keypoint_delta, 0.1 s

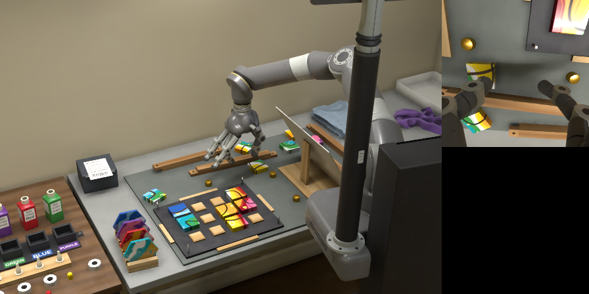R 66 1263 1997, 2 100 -3, -88 0 -47, 67, tips 0 -46 176, 30 124 157, 0 44 178, -30 125 157. Base. Camera 1363, 0 52 85, 100 1 0

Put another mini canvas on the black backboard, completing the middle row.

R533504526499501507492500502t500500500m500500500r500500500
